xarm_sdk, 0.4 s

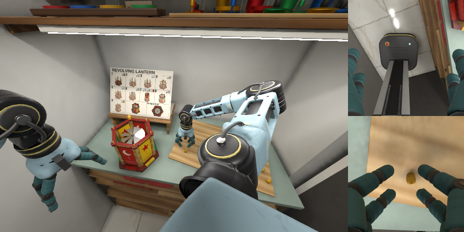R 277 -515 869, 0 0 -100, -92 -40 0, 29, tips 19 -22 131, 19 23 131, -19 22 131, -19 -22 131. L 403 -81 1115, 0 0 -100, 0 -100 0, 112, tips 19 66 131, 19 -66 131, -19 -66 131, -19 66 131. Base. Head -60 39. Camera 96 -77 1459, 39 -67 -63, -86 -50 0
right.set_servo_cartesian([276.7, -515.0, 868.9, -179.9, -0.1, -66.2])
right.set_gripper_position(219)
right.move_thumb(18.5, -22.3, 131.3)
right.move_index(18.6, 22.6, 131.3)
right.move_middle(-18.6, 22.4, 131.1)
right.move_ring(-18.6, -22.4, 130.9)
left.set_servo_cartesian([402.6, -80.7, 1114.6, -179.9, 0.1, 0.0])
left.set_gripper_position(850)
left.move_thumb(18.6, 66.1, 131.0)
left.move_index(18.6, -66.1, 131.0)
left.move_middle(-18.6, -66.1, 131.0)
left.move_ring(-18.6, 66.1, 131.0)
base.move(0.0, 0.0, 0.0)
head.move(-59.8, 39.2)

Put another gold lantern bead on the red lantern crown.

right.set_servo_cartesian([268.0, -517.2, 860.7, -180.0, 0.0, -67.2])
right.set_gripper_position(216)
right.move_index(18.6, 22.7, 131.3)
right.move_middle(-18.6, 23.0, 131.0)
right.move_ring(-18.6, -22.2, 130.9)
left.set_servo_cartesian([402.6, -80.6, 1114.6, -179.9, 0.2, 0.0])
base.move(0.1, 0.1, 0.0)
head.move(-59.6, 39.2)
